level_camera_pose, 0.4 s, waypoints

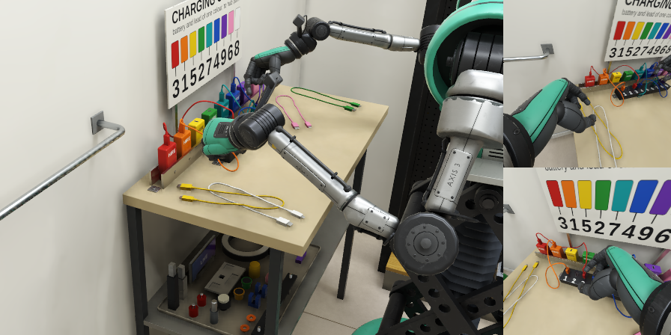R 36 589 1415, -24 79 -57, -92 0 40, 14, tips 15 26 125, 15 67 125, 6 43 74, -10 41 65, -22 39 60. L -19 577 1090, 20 76 62, 93 6 -37, 12, tips 15 -27 124, 16 -66 126, 6 -44 74, -10 -40 66, -21 -39 59. Base. Camera 744, 2 50 87, 100 -4 0
R509647604476579443408500540014t500500500i500500500m500500500r500500500l500500500 L495644522520576562593506463012t500500500i500500500m500500500r500500500l500500500 B500500500

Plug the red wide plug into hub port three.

R497657609475579444409500540014 L495644522520576562593506463013r500500499
